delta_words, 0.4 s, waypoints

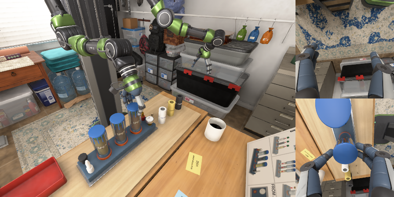R -59 363 431, 0 100 0, -62 0 78, 52, tips 0 -35 145, 12 34 147, -12 35 147. L 388 413 941, 0 100 0, -55 0 84, 126, tips 0 75 145, 12 -74 147, -12 -74 147. Base. Camera 1383, 0 59 81, 100 1 0

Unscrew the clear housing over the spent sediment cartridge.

R right 0 tipaway 0 open 9t500495500i500504500m500504500 L right 0 B500500500
